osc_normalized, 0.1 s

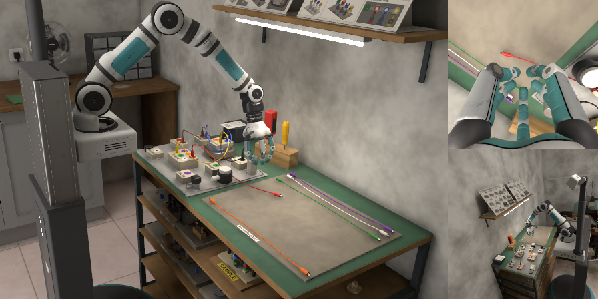R 605 -219 135, 6 -23 -97, 32 93 -20, 28, tips 0 -22 147, 21 -7 147, 13 18 146, -13 18 147, -20 -7 147. Base. Camera -353 -1459 817, 50 78 -38, 85 -53 2

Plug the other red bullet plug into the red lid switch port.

[0.037, -0.095, -0.032, 0.006, 0.035, 0.226, 0.65, 0.000, 0.000, 0.000, 0.000, 0.000, 0.000, 0.000, 0.000, 0.000, 0.000, 0.000, 0.000, 0.000, 0.000, 0.000, 0.000, 0.000, 0.000]
